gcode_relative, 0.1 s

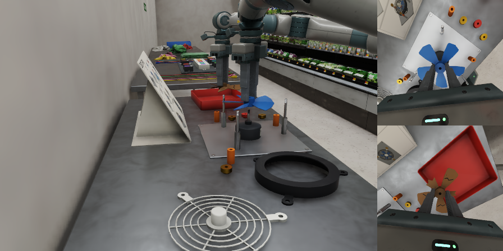R 726 -373 935, -1 1 -100, -32 -95 -1, 35. L 572 -12 961, 0 0 -100, -45 -89 0, 33. Camera 469 959 1189, 29 -90 -32, -96 -29 -3

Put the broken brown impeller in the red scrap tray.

T1 G91 G1 X6.3 Y-15.3 Z-4.9 A-0.2 B0.1 C-1.9 S0.0
T2 G91 G1 X0.0 Y0.0 Z0.0 A0.0 B0.0 C0.0 S22.5
